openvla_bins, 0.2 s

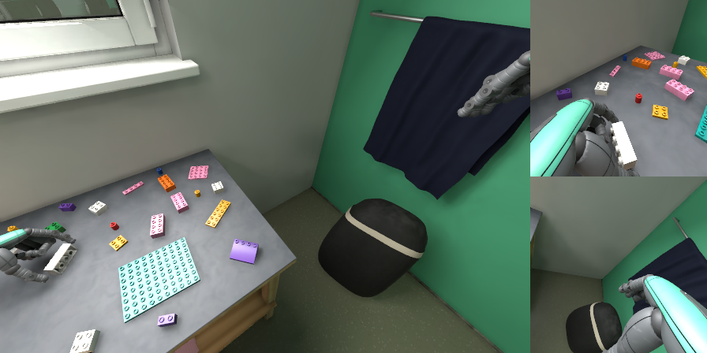R 315 -61 268, -2 71 70, -7 -70 71, 96, tips 15 -12 123, 21 106 124, 4 106 125, -13 107 122, -28 104 102. L -499 194 486, 58 58 56, 1 69 -72, 52, tips 15 -1 125, 15 -93 125, 6 -43 74, -10 -40 66, -22 -39 60. Base. Head -4 32. Camera 516, 2 -71 -70

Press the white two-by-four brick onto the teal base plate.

128 128 128 128 128 128 255 128 128 128 128 128 128 128 128 128 128 128 128 128 128 128 128 131 131 128 128 128 139 128 128 128 128 128 128 128 128 128 128 128 128 128 128 128 128 128 128 128 128
